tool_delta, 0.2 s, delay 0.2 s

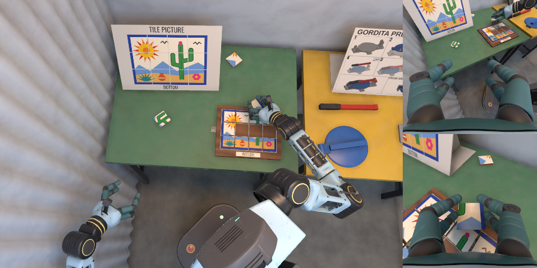R 227 1295 518, -44 59 68, 84 0 54, 24, tips 19 -21 129, 19 19 129, -19 35 131, -19 -31 131. L -239 1103 128, 42 58 70, 86 0 -51, 61, tips 19 39 131, 19 -38 131, -19 -39 131, -19 39 131. Base. Camera 1368, 0 96 29, 100 0 0

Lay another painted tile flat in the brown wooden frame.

R439498425451500536501t500500500i500500500m500492499r500509498 L499499499500500500501t500500500i500500500m500499500r500500500 B500500500
